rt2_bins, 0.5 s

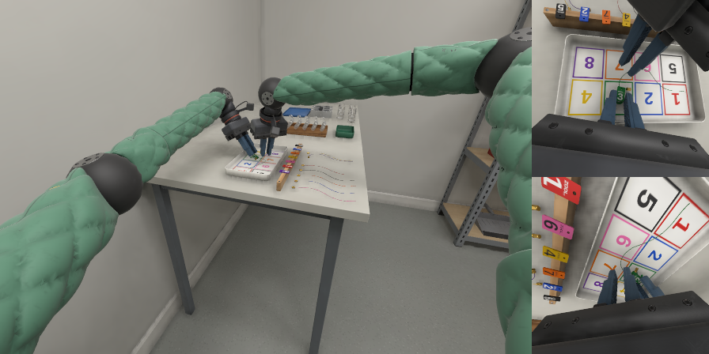R 858 -319 39, 27 1 -96, -1 100 0, 13. L 906 -283 27, -44 -38 -81, -65 76 0, 14. Camera 148 -39 344, 82 -32 -47, -37 -93 0

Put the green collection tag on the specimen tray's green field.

0 132 129 114 128 127 121 226 128 128 128 128 128 128 231
